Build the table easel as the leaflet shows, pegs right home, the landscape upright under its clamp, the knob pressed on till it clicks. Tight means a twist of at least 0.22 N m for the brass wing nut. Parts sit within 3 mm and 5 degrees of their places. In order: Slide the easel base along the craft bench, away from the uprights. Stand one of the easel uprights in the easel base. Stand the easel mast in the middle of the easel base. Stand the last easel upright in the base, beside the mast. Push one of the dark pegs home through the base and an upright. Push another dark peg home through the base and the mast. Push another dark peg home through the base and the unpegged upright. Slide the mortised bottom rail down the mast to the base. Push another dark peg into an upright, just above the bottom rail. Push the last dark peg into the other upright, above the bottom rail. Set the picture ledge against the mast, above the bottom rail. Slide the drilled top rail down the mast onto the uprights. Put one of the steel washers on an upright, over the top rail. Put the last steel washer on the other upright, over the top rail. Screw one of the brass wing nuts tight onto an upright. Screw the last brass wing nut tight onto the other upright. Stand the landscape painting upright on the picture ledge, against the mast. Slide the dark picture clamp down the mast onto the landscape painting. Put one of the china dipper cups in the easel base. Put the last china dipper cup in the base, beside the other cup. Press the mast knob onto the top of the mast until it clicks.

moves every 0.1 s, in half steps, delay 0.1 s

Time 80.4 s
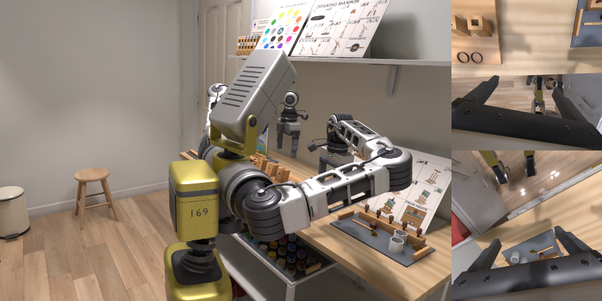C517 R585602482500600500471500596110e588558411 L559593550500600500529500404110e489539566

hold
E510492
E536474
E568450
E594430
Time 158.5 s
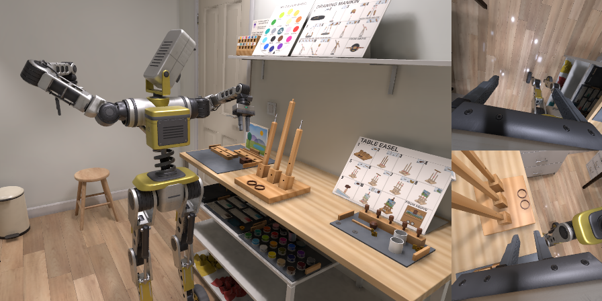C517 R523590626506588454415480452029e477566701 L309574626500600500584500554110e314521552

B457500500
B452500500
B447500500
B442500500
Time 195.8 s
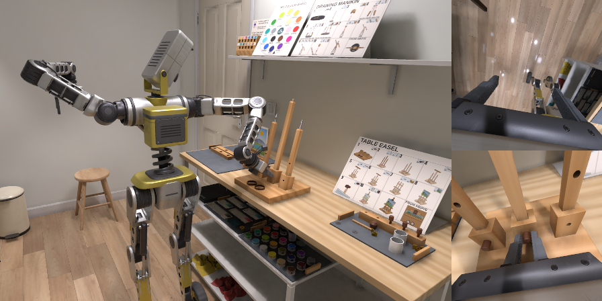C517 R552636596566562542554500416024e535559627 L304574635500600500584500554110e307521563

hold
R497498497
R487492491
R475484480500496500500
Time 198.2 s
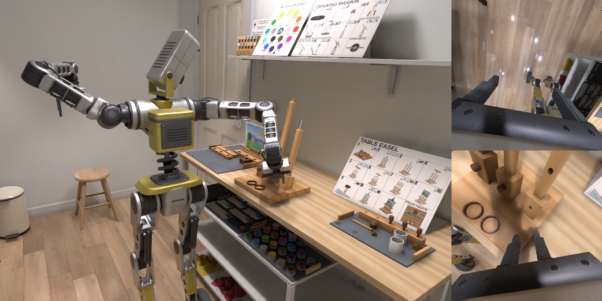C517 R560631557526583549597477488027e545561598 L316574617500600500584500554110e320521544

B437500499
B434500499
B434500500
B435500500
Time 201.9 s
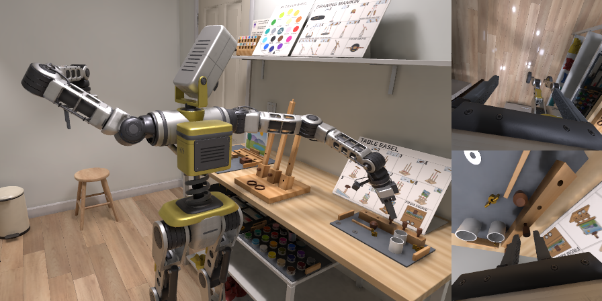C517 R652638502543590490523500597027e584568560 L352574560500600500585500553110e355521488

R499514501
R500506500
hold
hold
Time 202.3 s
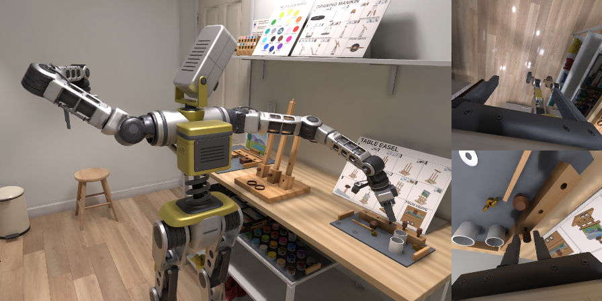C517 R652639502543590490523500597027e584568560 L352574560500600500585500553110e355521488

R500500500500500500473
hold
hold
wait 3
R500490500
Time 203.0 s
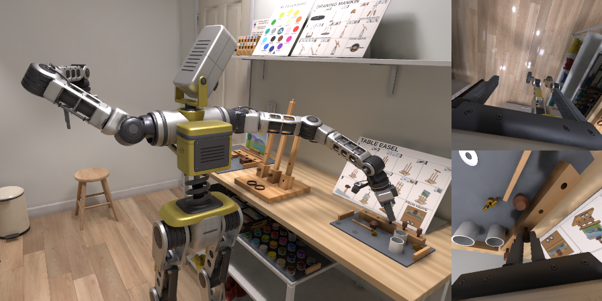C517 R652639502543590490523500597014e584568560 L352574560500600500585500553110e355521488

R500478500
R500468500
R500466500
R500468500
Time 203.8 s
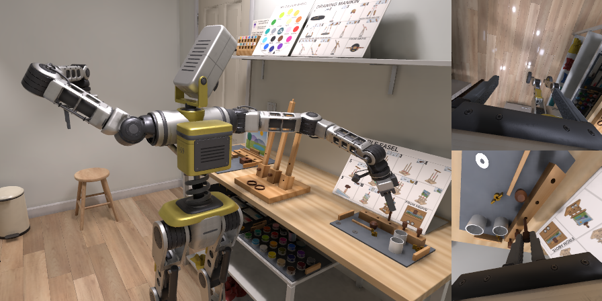C517 R645626499542590495532490594014e584562561 L352574560500600500585500553110e355521488

R390482463551548495500e498472460
R399492471551550492500
R405494477551552492500
R412496478548552492500
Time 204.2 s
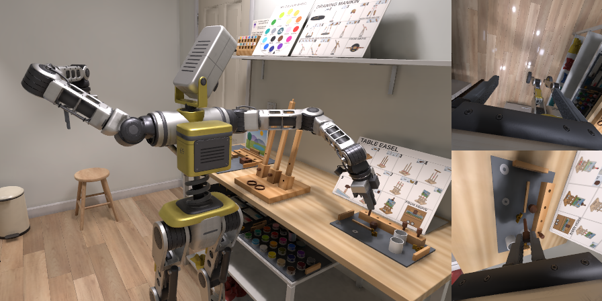C517 R622622492549586512561456566014e583558553 L352574560500600500585500553110e355522488

R420500482548552492500
R431502487549552493500
R440504492549552493500
R449508497549552496500
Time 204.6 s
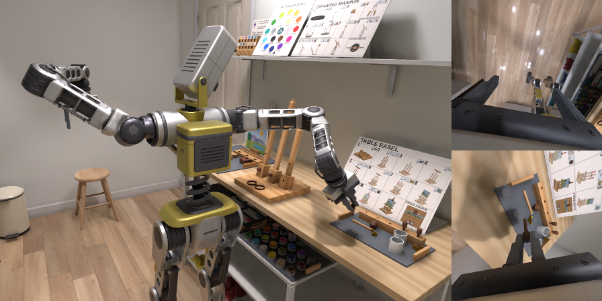C517 R605622488561577520575436518014e581556543 L352574560500600500585500553110e355522488

R456512501548548497500
R469512504542540498500
R482512505534530498500
R492508503518516500500
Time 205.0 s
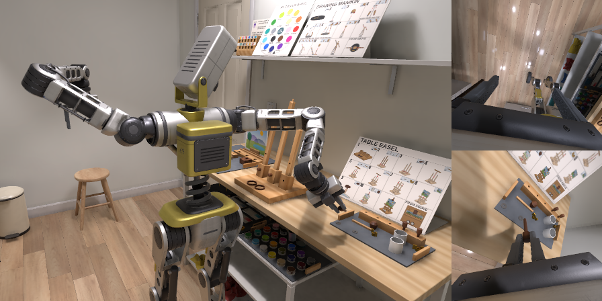C517 R597624489570568523571436470014e580556537 L352574560500600500585500553110e355522488

hold
hold
hold
B502500500
B510500500
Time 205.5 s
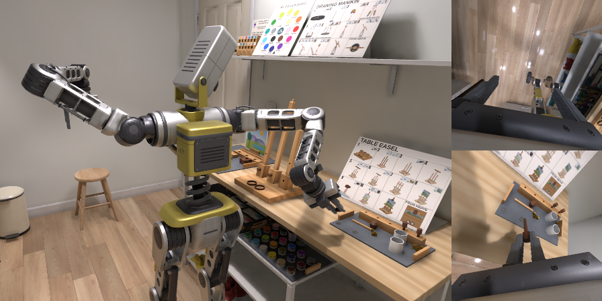C517 R596625489571567523570438464014e579556537 L352574560500600500585500553110e355522488

B520500500
B531500500
B540500500
B549500500
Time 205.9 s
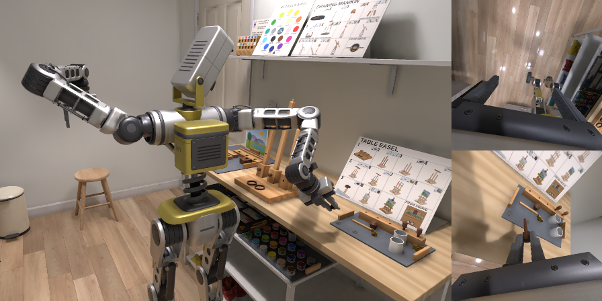C517 R591625497571567523570438464014e573556547 L346574569500600500585500553110e348522499

B555500501
B560500501
B564500500
B566500500
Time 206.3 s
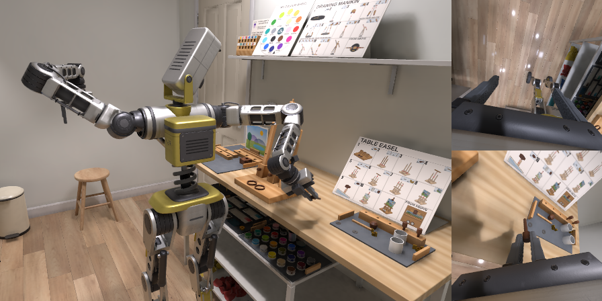C517 R577625519571567523570438464014e559556570 L333574590500600500585500553110e334522521

B566500500
B564500500
B561500500
B556500501
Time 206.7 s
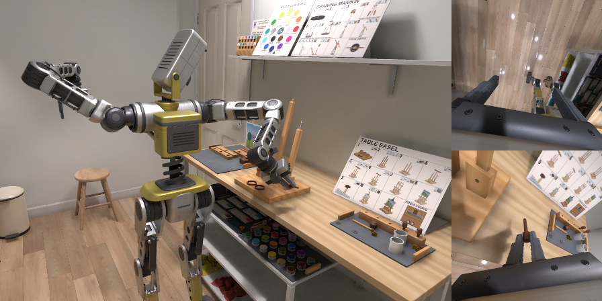C517 R562625543571567523570438464014e544556594 L317574614500600500585500553110e319522545

B550500501
B542500500
B533500500
B523500500
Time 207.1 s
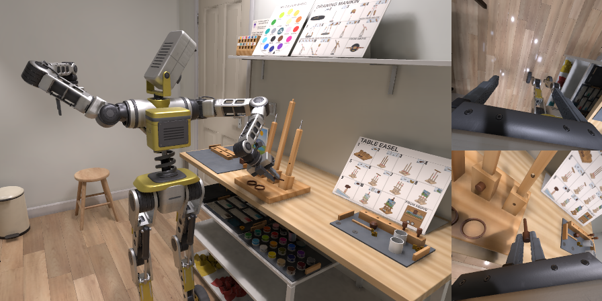C517 R551625561571567523570438464014e533556610 L306574632500600500585500553110e309522561

B512500500
hold
hold
hold
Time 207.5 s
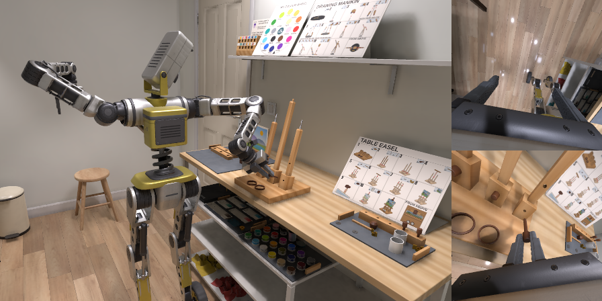C517 R548625565571567523570438464014e532556613 L304574636500600500585500553110e308522564

hold
hold
hold
hold
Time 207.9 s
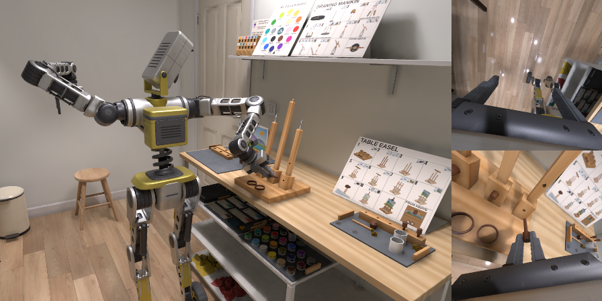C517 R549625565571567523570438464014e532556613 L304574636500600500585500553110e308522564

R497506506516512501500
R496514510533524500500e500518494
R501522514538530500500e498524490
R511526518540528501500e501526499
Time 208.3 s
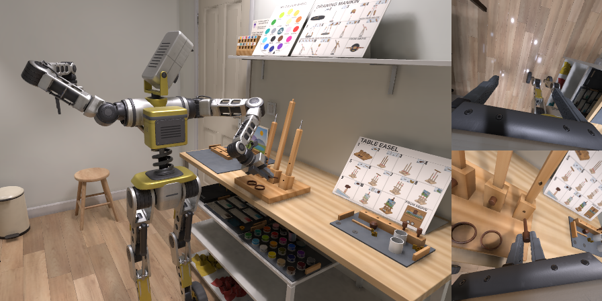C517 R548628567574562525563447443014e532559612 L304574636500600500584500553110e308522564

R518526519533522500500e503524506
R522524517520514499500e505520510
R515514511508506500500
hold
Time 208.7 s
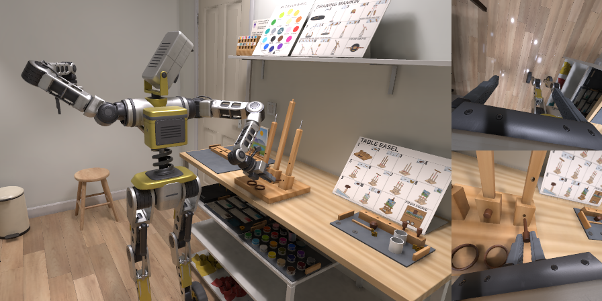C517 R552632570577558527556458428014e532563613 L304574636500600500585500553110e308521564

hold
R500500500500500500500
R500500500
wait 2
R501500501
R504498504501500501500
R507498507
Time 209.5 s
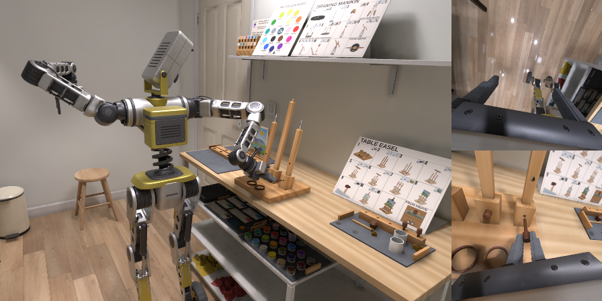C517 R552633571577558527556459428014e532563613 L304574636500600500585500553110e307521564

R509500505
R507502504
R507504504
R506506503
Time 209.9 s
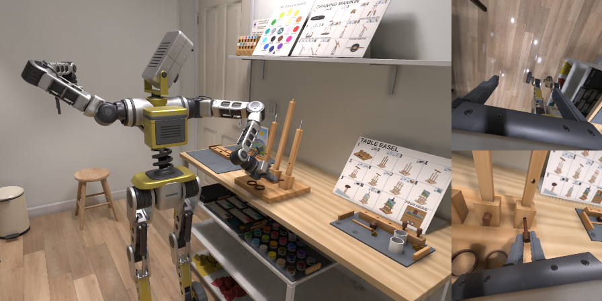C517 R554633572577558527556459428014e533563615 L304574636500600500585500553110e307521564

R504506501
R504504501
R504502504
R506502505
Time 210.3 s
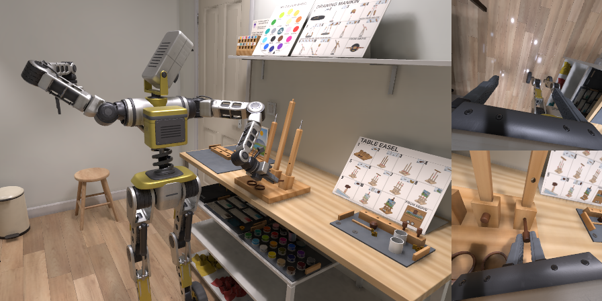C517 R555634572577558527556459428014e533563615 L304574636500600500585500553110e307521564

R509502505
R509502505
R509502505
R510502507
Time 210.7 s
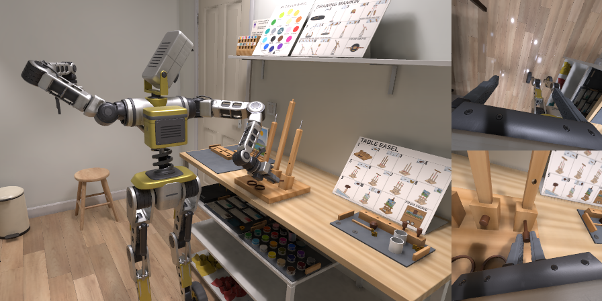C517 R557634573577558527556459428014e533563616 L304574636500600500585500553110e307521564

R510502507e504508517
R510502507e504510514
R509502508e504506514
R509502505e504504514
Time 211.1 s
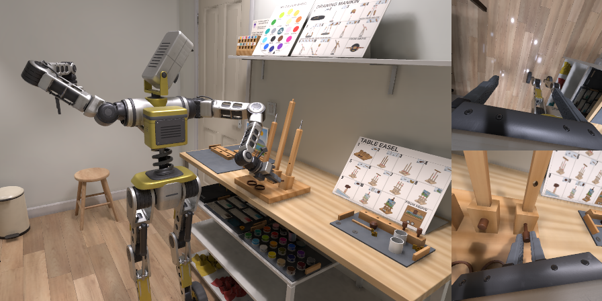C517 R559635575577558527556459428014e534565619 L304574636500600500585500553110e308522564

R509502505
R509502505
R510502507
R510502507
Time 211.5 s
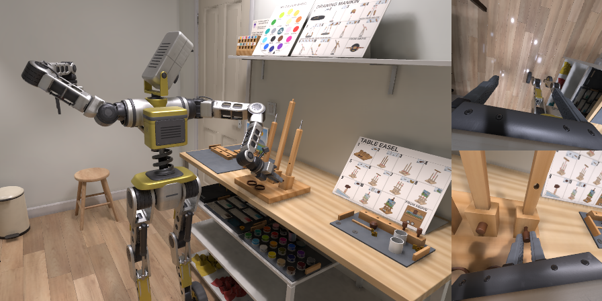C517 R561635576577558527556459428014e534565621 L304574636500600500585500553110e308522564

R509502505
R509502505
R510502507
R510502507
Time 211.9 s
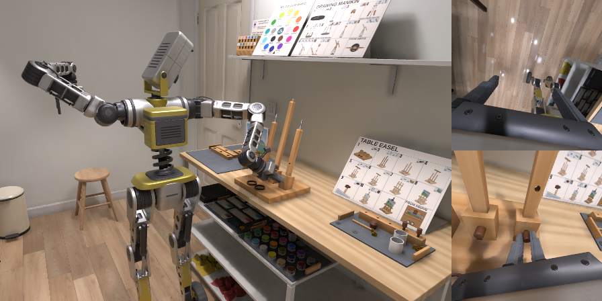C517 R563635577577558527556459428014e535565622 L304574636500600500585500553110e308522564

R509502505
hold
hold
R501500501500500500500
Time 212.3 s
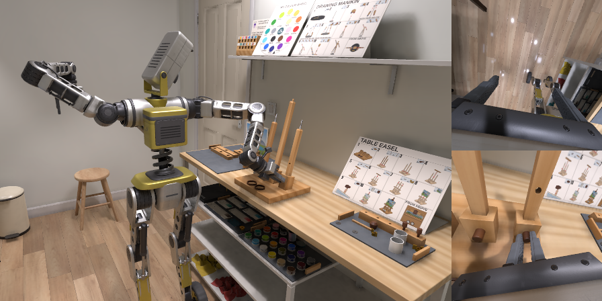C517 R564636578577558527556459428014e535565623 L304574636500600500585500553110e308522564

hold
hold
hold
R500500500
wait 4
R500500500500500500510
hold
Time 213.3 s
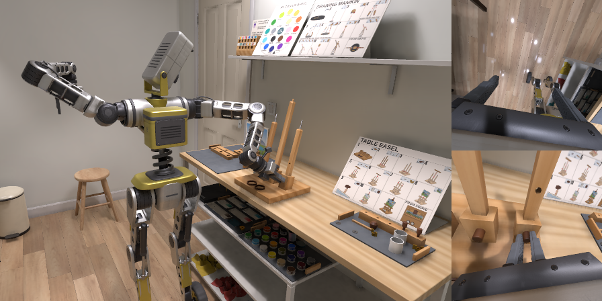C517 R564636578577558527556459428017e535565623 L304574636500600500585500553110e308522564

hold
hold
R496498496
R485490489
R468474479
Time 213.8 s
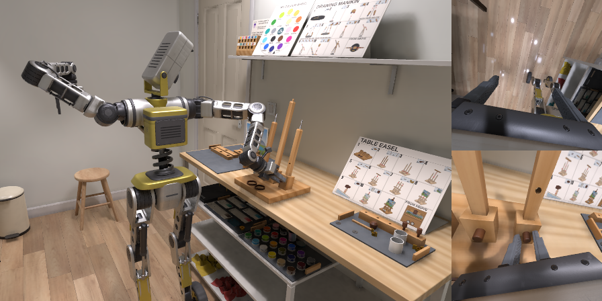C517 R563635577577558527556459428024e535565622 L304574636500600500585500553110e308522564

R447448466
R428440475498494509523
R411458511490480529500
R406484556485468543500
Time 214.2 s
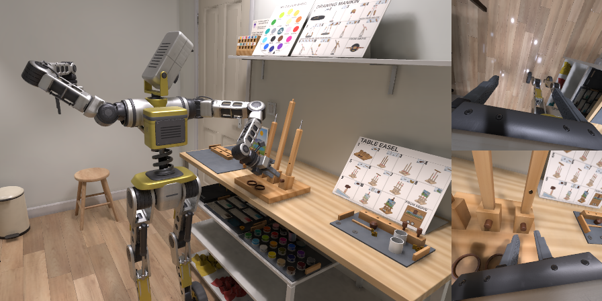C517 R550625572573563528561461431047e534561620 L304574636500600500585500553110e308522564

R413506594484458548500
R422516616486452542500
R431520624490450534500
R438518628496450529500
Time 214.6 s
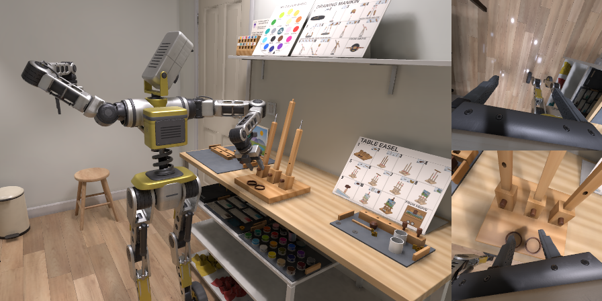C517 R532626593539585537588478458047e536563641 L304574636500600500585500553110e308522564

R446516632500452524500
R451516631504456520500
R456516632508458515500
R457514634511458512500
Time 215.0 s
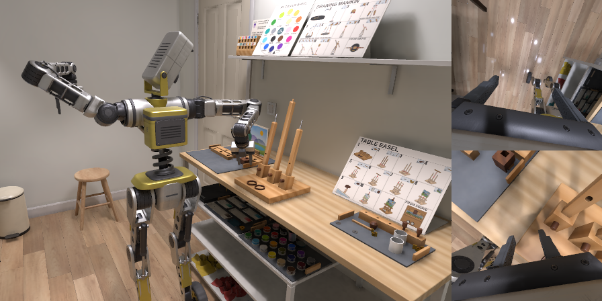C517 R520629621511589545599493490047e529565668 L304574636500600500585500553110e308522564

R460514636513460512500
R464512635518464510500e416504608
R466512633519468509500e417490592
R465512631519470509500e421458572 Le501496501
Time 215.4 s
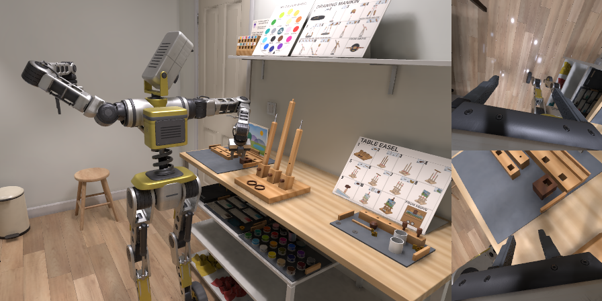C517 R512632650489584554598501518047e512565692 L304574636500600500585500553110e308522564

R468510633522472509500e432432552
R474510633523474507500e441438535
R477510633526478507500
R477512627526480507500
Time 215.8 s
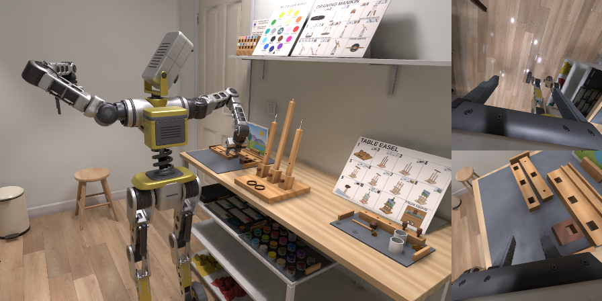C517 R505634680472573563592502539047e499552701 L304574636500600500585500553110e308521564

R479512616525482509500
R483516596520486507500
R489522568512494505500
R495520538506498503500
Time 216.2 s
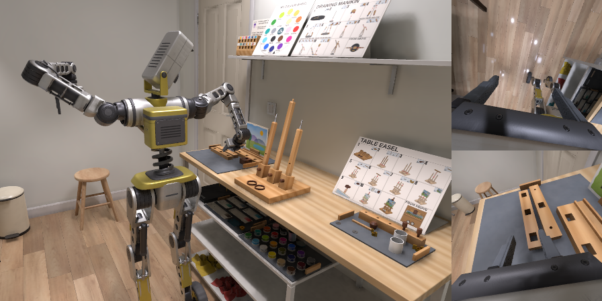C517 R501638703460560569587500550047e496549702 L304574636500600500585500553110e308521564

R498510514
hold
hold
hold
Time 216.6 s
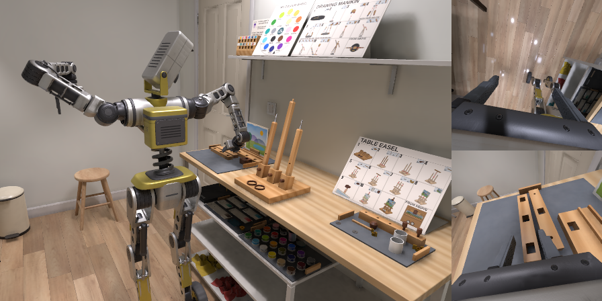C517 R500640706459559570586500550047e497549701 L304574636500600500585500553110e308521564

hold
R500502500
R497506497
R496510496
R498512496
R500512500
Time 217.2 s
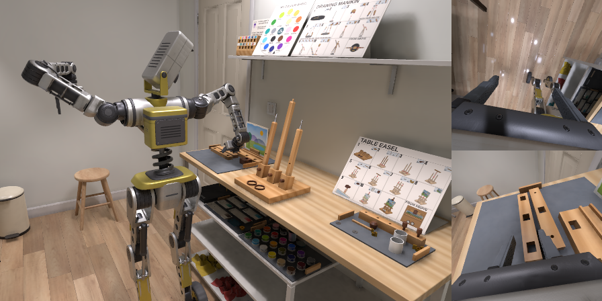C517 R500641706459559570586500550047e498550701 L304574636500600500585500553110e308521564

R501510501
R500510500
R500512500
R500512500
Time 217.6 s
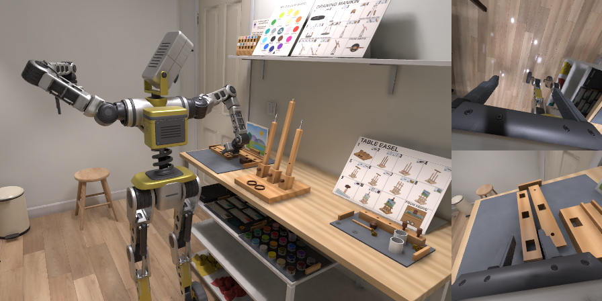C517 R500644706459559570586500550047e500552700 L304574636500600500585500553110e308521564

R500510500
R500510500
R500512500
R500512500
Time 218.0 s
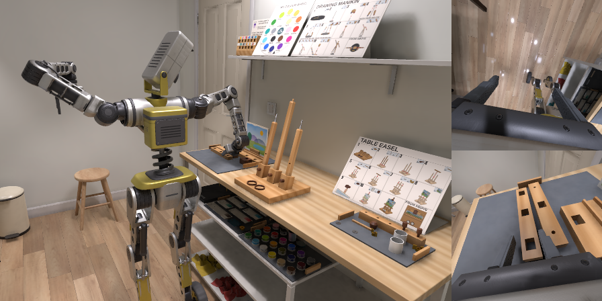C517 R500646706459559570586500550047e502553699 L304574636500600500585500553110e308521564

R500512500
R500512500
R501510499
R500506500
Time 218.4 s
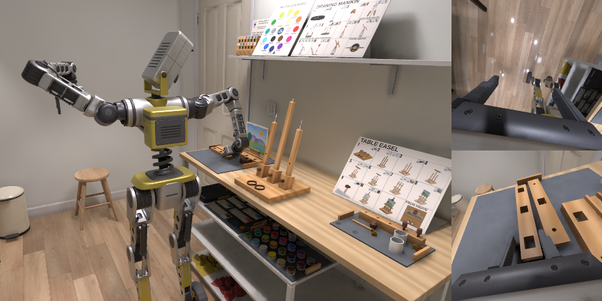C517 R500649706459559570586500550047e503554698 L304574636500600500585500553110e308521564

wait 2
R500500500500500500460
R500500500500500500460
R500500500500500500460
hold
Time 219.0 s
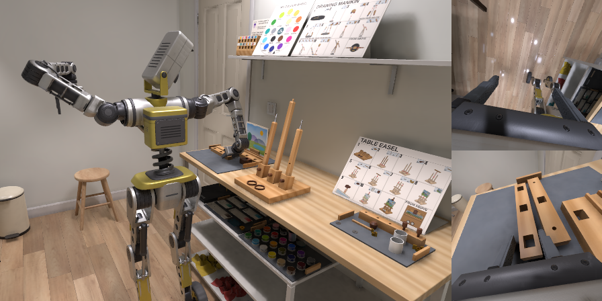C517 R500649706459559570586500550047e504555698 L304574636500600500585500553110e308521564

R500500500500500500460
R500500500500500500490
R500500500500500500490
R500500500500500500490
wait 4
R500484500
R500464500
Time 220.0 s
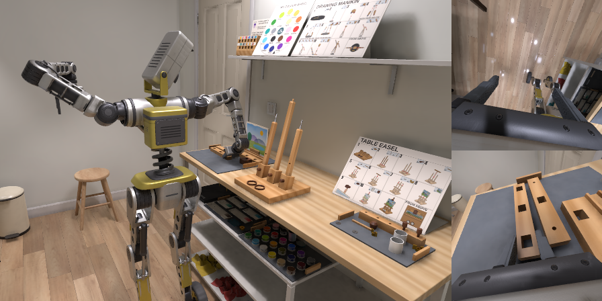C517 R500649706459559570586500550036e503554699 L304574636500600500585500553110e308521564

R499438501500500500500
R497416503
R493398510500498503500
R491386516
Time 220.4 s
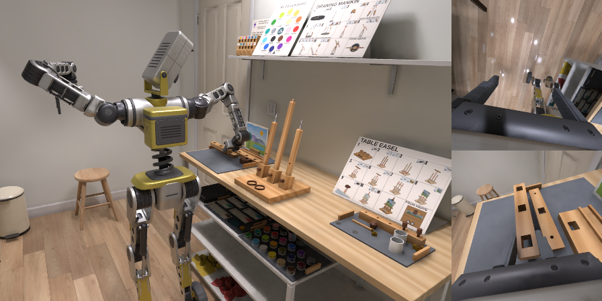C517 R500634706460560569586500550036e490544703 L304574636500600500585500553110e308521564

R488380519500498506500e429416492
R485380519500496506500e442396469
R485380519499496507500e441396455
R485380519499498507500e437406448
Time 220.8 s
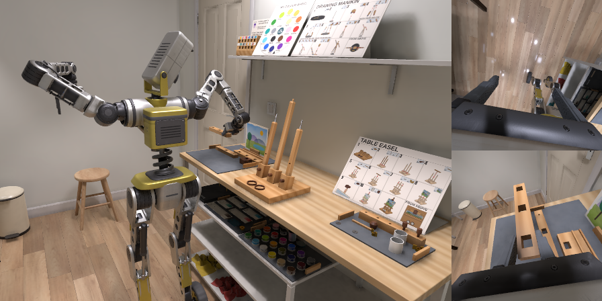C517 R497608710456559568585503552036e474523698 L304574636500600500584500553110e308522564

R484380521499498507500e435416444
R483380522497496506500e437424435
R481382521497496506500e435442441
R481384521499498507500e438458446
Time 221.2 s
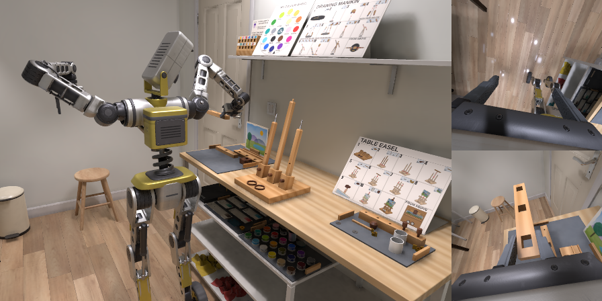C517 R494581715452559565584508554036e459507685 L304574636500600500585500553110e308521564

R479384524498500509500e451456434
R477382525496500510500e457462437
R476382524495500509500e461478454
R474390528495500509500e467490468
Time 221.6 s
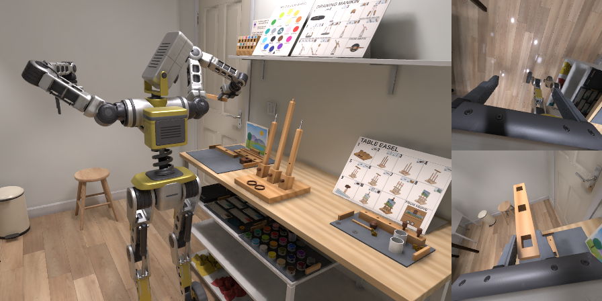C517 R489556720449558563583515554036e449500673 L304574636500600500585500553110e308521564

R476408530495502509500e479494478
R481432526495502509500
R490464518
R496490507
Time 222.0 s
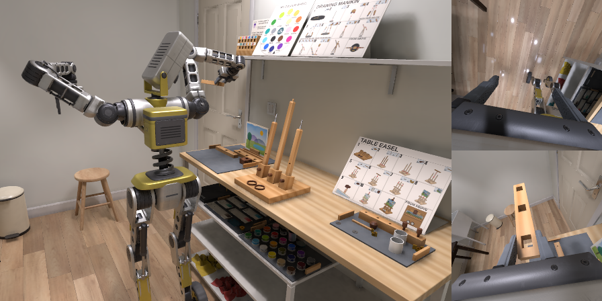C517 R484538725446558561582522552036e445499670 L304574636500600500585500553110e308522564

hold
hold
hold
B497500500
B490500500
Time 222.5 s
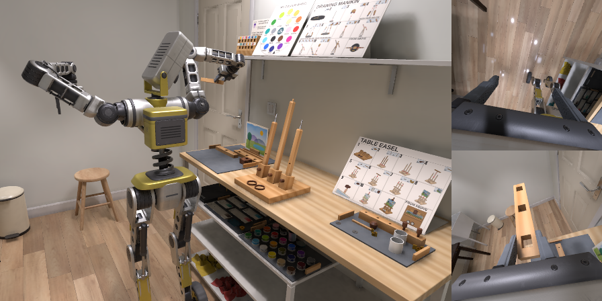C517 R484537726446558561582522552036e445499670 L304574636500600500585500553110e308522563

R503498497 B483500500
B477500500
B470500500
B464500500
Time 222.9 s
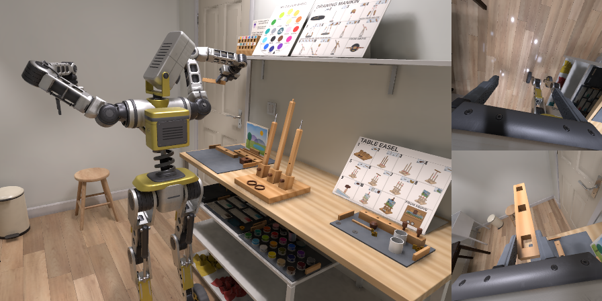C517 R489537719446558561582522552036e451499662 L308574629500600500585500553110e313522555

B458500500
B453500500
B448500499
B444500499
